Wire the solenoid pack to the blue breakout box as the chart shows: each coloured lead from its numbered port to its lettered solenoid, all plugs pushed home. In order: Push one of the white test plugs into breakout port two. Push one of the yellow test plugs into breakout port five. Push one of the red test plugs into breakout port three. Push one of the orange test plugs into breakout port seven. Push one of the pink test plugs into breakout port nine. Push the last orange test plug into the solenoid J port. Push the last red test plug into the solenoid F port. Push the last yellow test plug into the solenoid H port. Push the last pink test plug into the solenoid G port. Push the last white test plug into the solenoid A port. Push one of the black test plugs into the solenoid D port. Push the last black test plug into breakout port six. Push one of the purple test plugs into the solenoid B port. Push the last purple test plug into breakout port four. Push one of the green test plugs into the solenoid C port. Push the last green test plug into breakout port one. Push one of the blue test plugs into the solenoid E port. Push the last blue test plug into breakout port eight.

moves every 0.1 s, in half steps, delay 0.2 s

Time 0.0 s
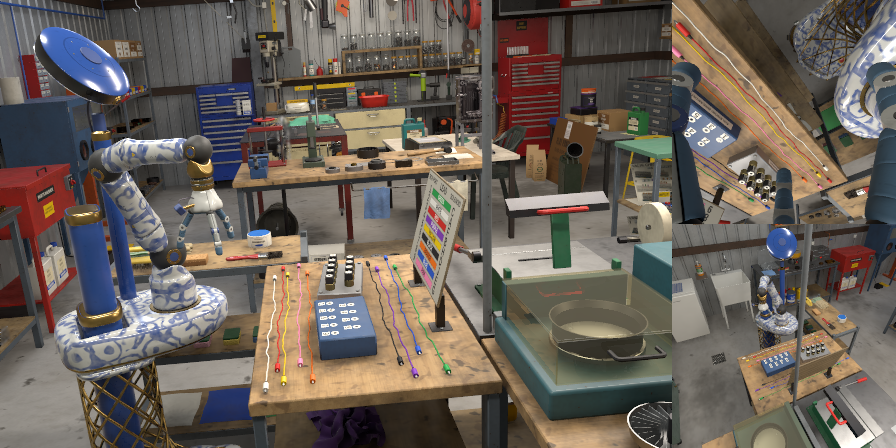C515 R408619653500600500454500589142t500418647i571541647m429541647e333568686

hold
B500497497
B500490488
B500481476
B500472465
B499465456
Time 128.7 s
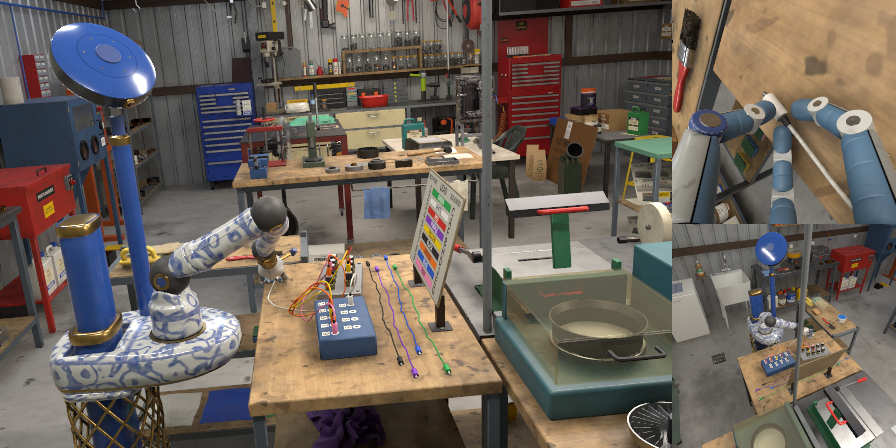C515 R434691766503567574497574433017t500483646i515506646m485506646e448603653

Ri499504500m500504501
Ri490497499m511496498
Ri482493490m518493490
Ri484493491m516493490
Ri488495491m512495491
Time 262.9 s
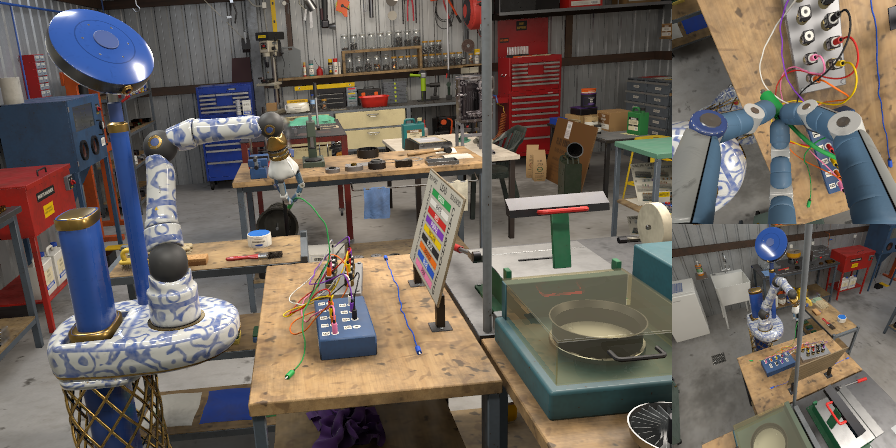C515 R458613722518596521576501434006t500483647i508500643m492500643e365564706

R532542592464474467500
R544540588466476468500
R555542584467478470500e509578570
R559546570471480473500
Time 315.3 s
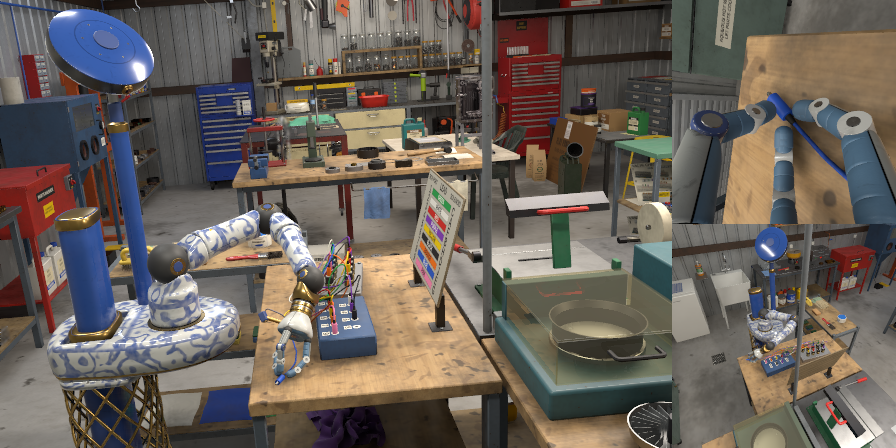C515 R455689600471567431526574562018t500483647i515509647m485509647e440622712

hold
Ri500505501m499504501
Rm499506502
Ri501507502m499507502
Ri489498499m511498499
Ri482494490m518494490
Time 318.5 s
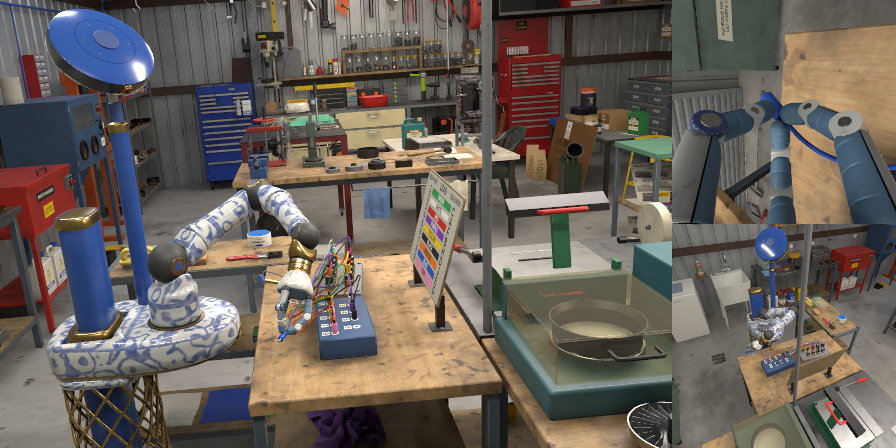C515 R461659602482576438543563565007t500483647i509501643m491501643e434602711

R562410534527526446500e466428468
R564426542532526446500
R567442550535526447500
R568458556535528448500
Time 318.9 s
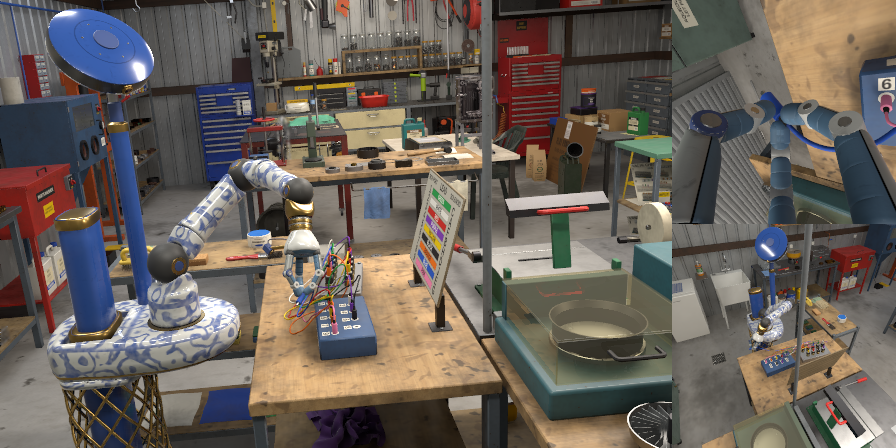C515 R475636610508590458576521562007t500483647i509501643m491501643e424583704

R564476558538528449500
R559496557542528452500
R551512552544526455500
R546532546547526456500
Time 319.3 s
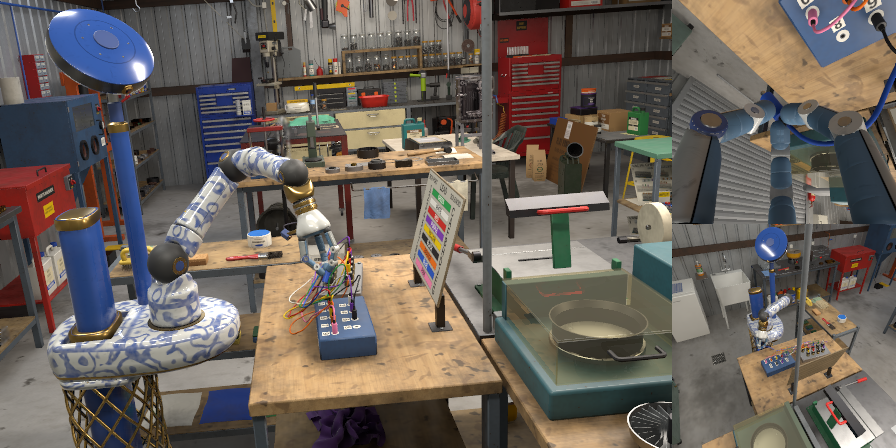C515 R488630622533592477587481546007t500483647i509501643m491501643e420578702

R539552542548524460500
R532578533543520467500
R523598521532514475500
R513594511519508485500
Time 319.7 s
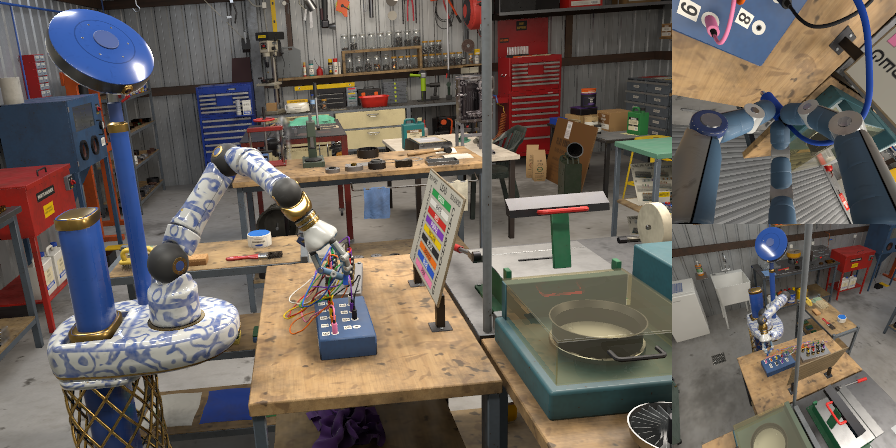C515 R498638632557582499581444517007t500482647i509500643m491501643e417572699

R505576504508504493500
R499558503
R498546501
R498532501
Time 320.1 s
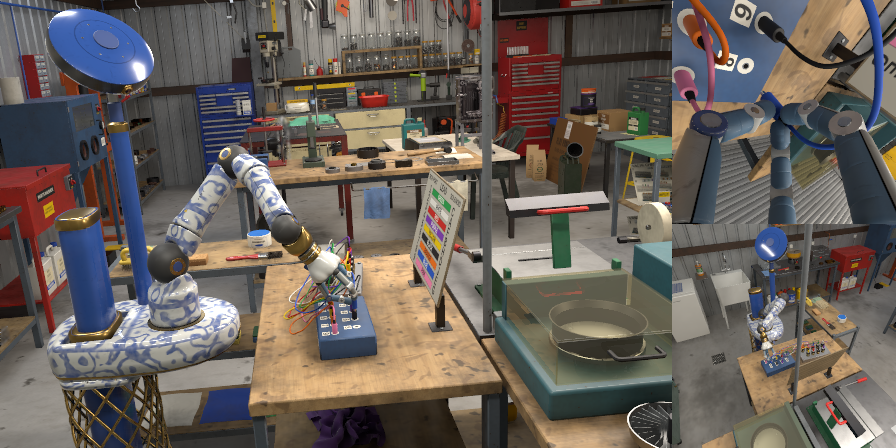C515 R501656634564576505576435505007t500482647i509500643m491501643e422573694

R500522500501500502500
hold
R499504498
hold
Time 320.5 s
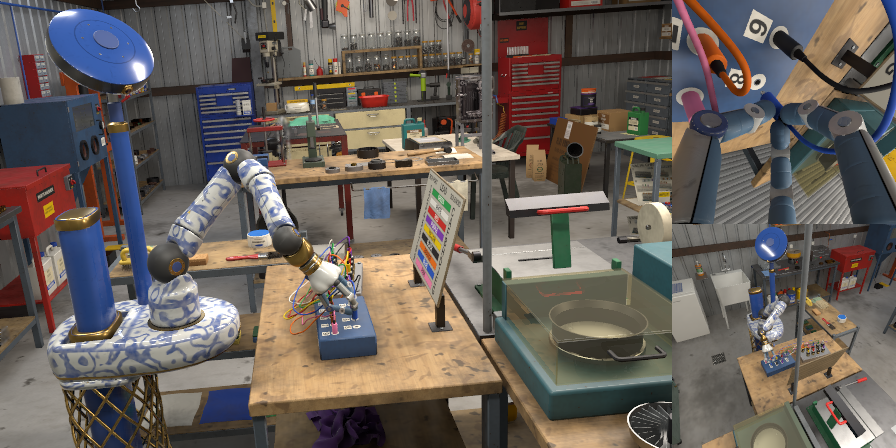C515 R501663634564577505577436505007t500483647i509500643m491501643e426577693

R500500500
hold
R503506501
R506514503
R505514502
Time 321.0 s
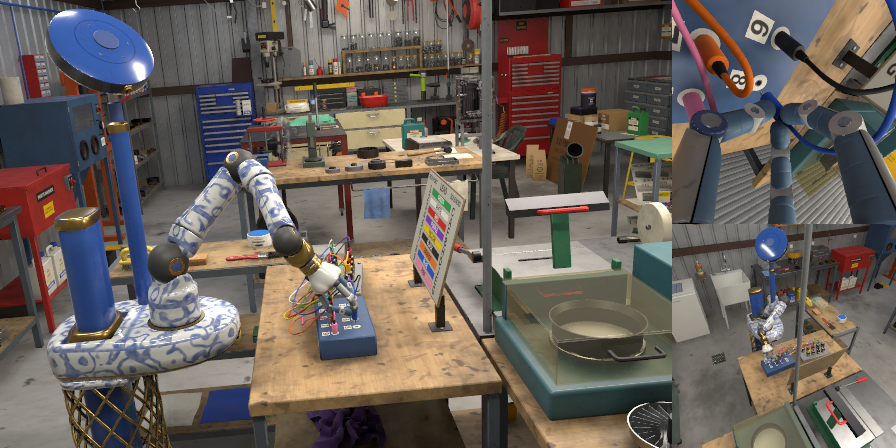C515 R501663634564577505577436505007t500483647i509500643m491501643e426577693

R503510501
R500510500
R499510498
R499510498
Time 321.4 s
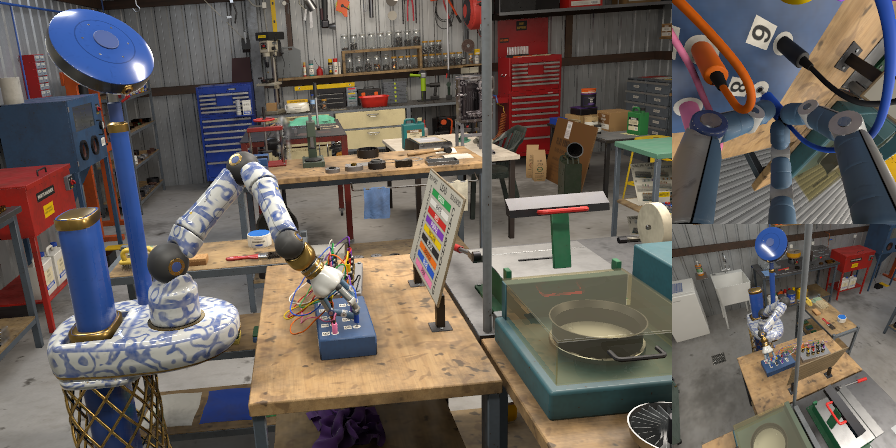C515 R502666635564577505577436505007t500483647i509500643m491501643e428579693

R497510499
hold
R500506500
hold
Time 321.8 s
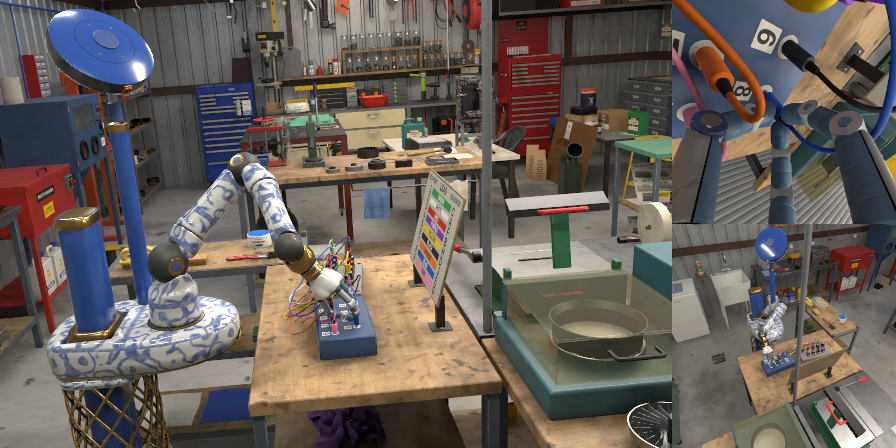C515 R501667635564576505576436505007t500483647i509501643m491501643e429579693

hold
R500510500
R497516499
R497520499
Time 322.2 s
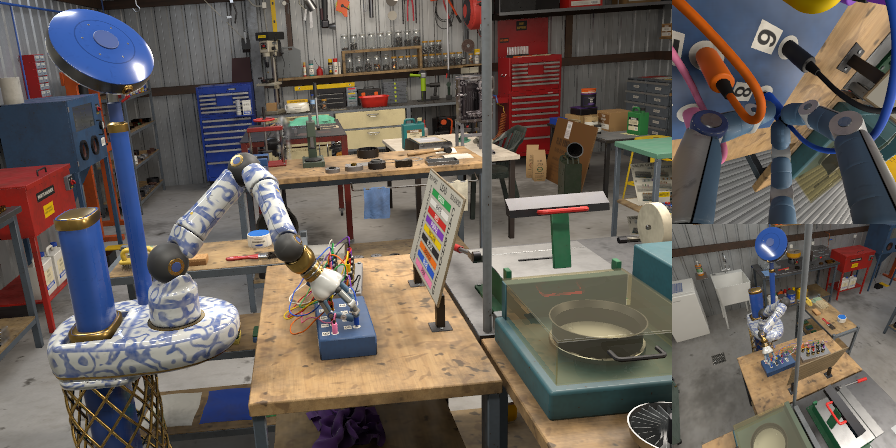C515 R502667635564576505576435505007t500483647i509501643m491501643e429579693

R498522501
R498524501
R498522501
hold
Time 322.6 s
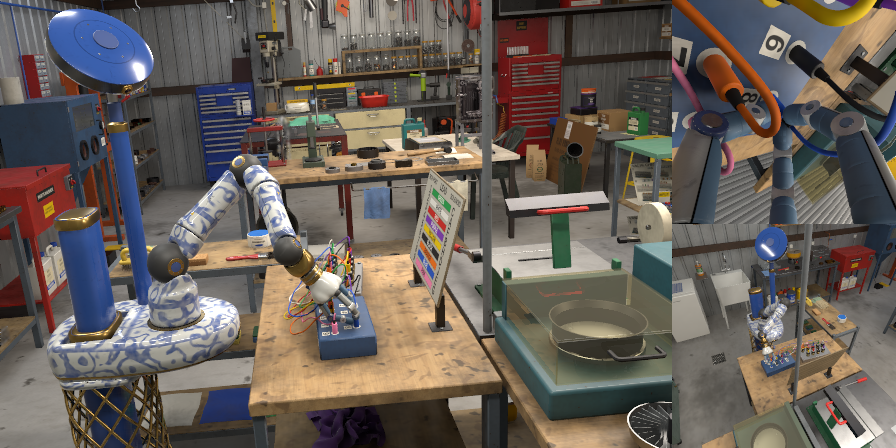C515 R501670634565576505576435505008t500484647i509504644m492504644e430580693

hold
R503518501
hold
R503516501i503502502m497501502
R505504502t500499500i508504504m492504504
R510492501i509504504m490504504
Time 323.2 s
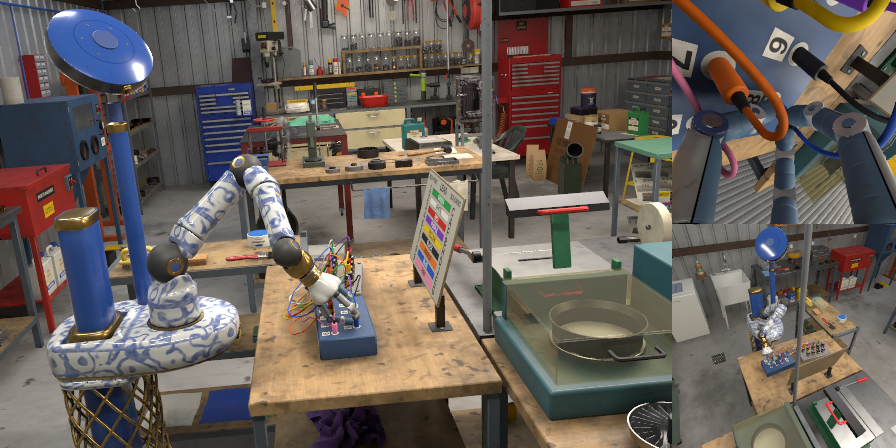C515 R500670634565576505576435505009t500484647i509506644m492506644e430580693

R510488501i508504504m491503504
R500488500i502501501m497501501
R487474498m501499499
R477454496t500502499i498499499m503499499
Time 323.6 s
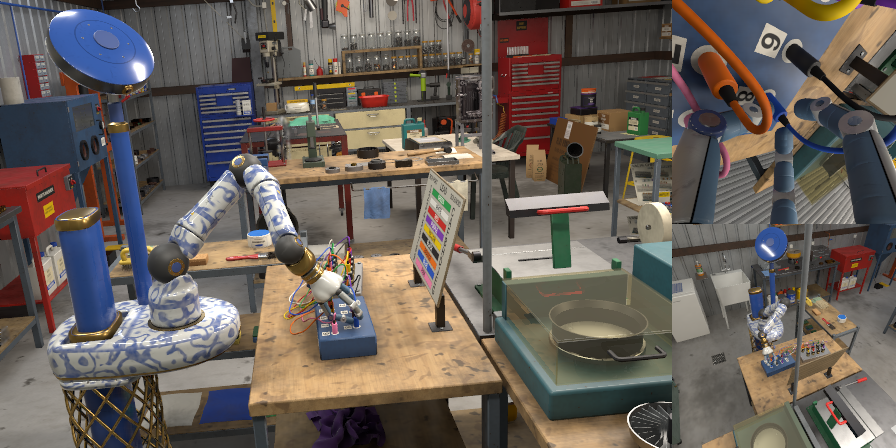C515 R501668635564577505576436505023t500481647i517510648m482510648e429579693

R466434496e451460502
R459420495e438454504
R453408494i499499499e429452503
R451400490e426458507
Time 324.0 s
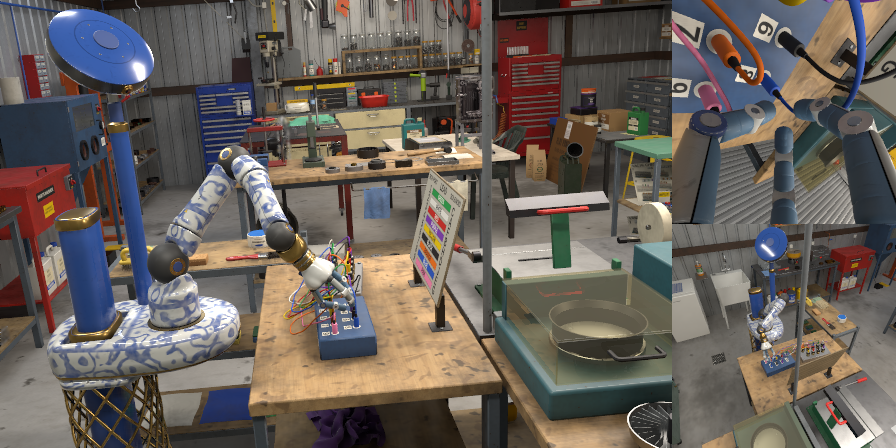C515 R496657634564577505576436505019t500483646i516509647m485509647e422573693

R448398481500502500500e436470508
R447404470500506500500e453482510
R441428448500514500500e475492505
R435456424498524501500e495498498
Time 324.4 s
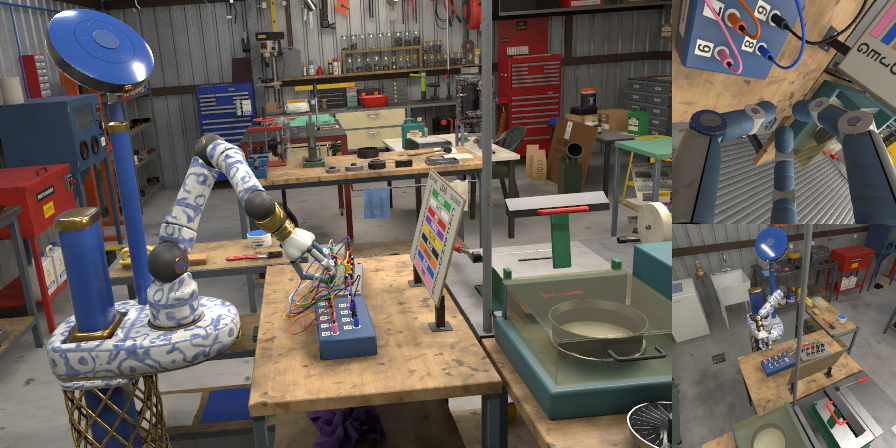C515 R483633629564576504576435503018t500483646i515508646m485509647e404564696

R434478409497532499500e506498490
R434492406498536496500e512498484
R435500408497536495500e514496481
R437504411497534495500e512494475
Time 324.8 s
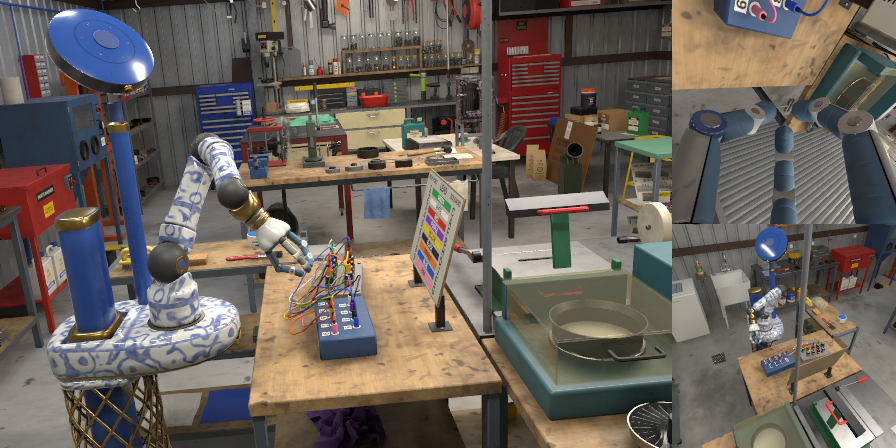C515 R470627613565576491575435490018t500483646i515508646m485509647e404563695

R445508421497532495500e509494475
R454508434496528493500e505494477
R465506449497522495500e503494480
R475504463498516496500e503496485
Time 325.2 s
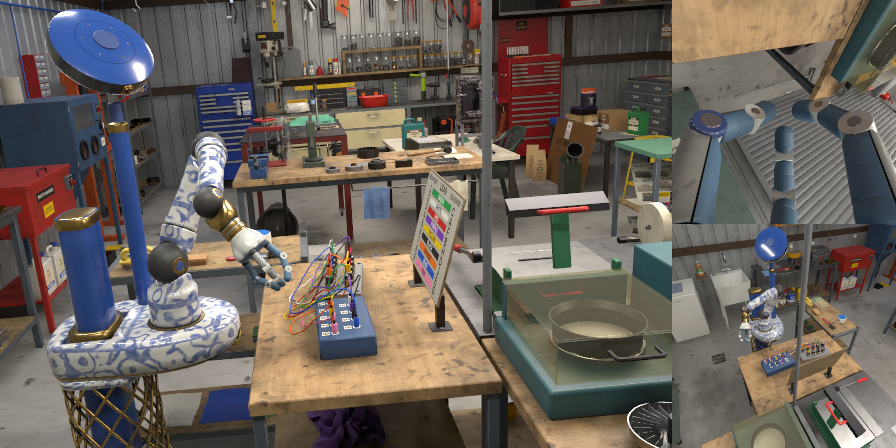C515 R457628594564572475567431473018t500483646i515508646m485509647e406562689

R487502480
hold
hold
hold
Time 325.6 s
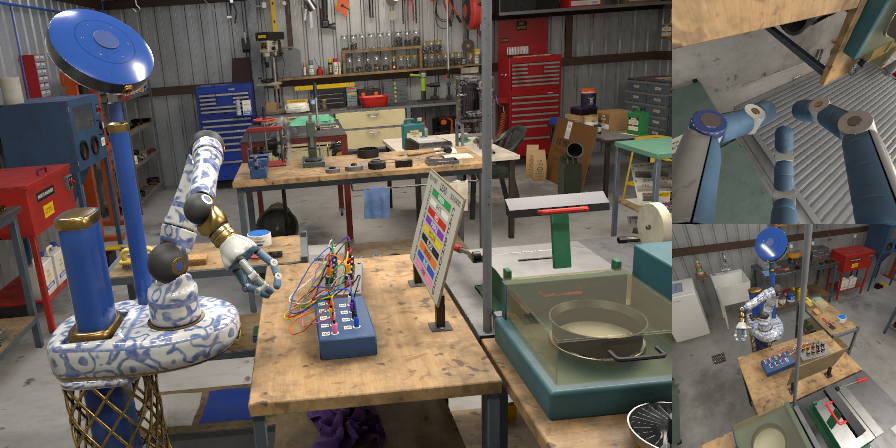C515 R453629588563570468563429468018t500483646i515508646m485509647e406560685

hold
hold
hold
hold
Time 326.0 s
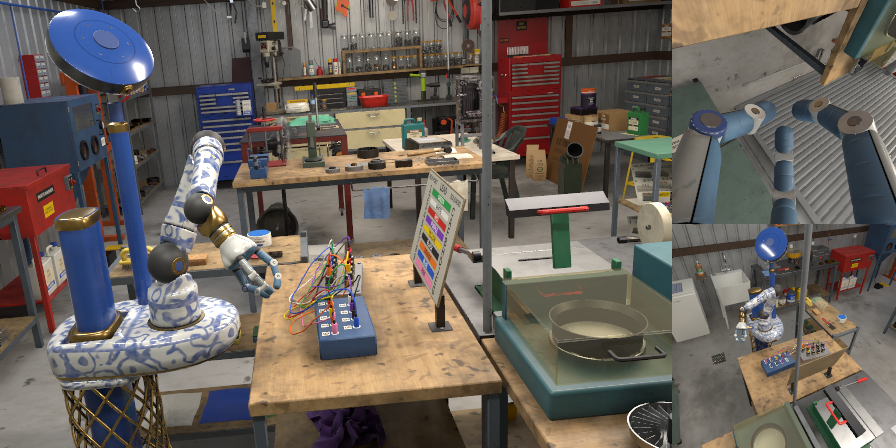C515 R453629588563571468563429468018t500483646i515508646m485509647e406560685

hold
hold
hold
hold
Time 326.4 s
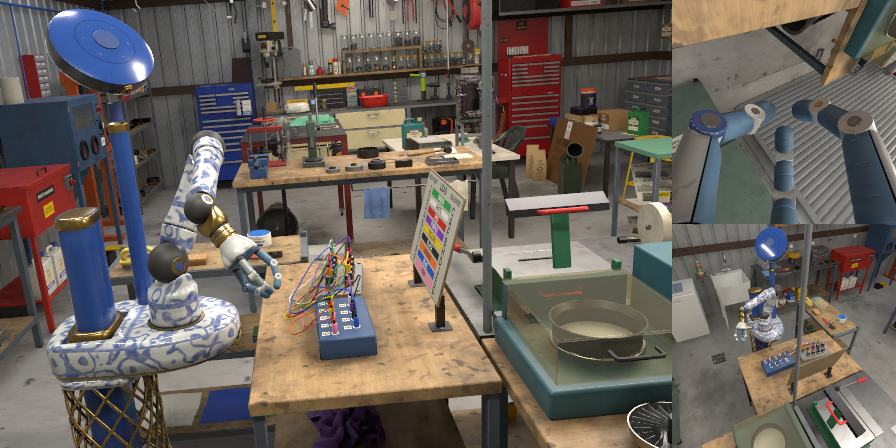C515 R453629588563571468563429468018t500483646i515508646m485509647e406560685

done
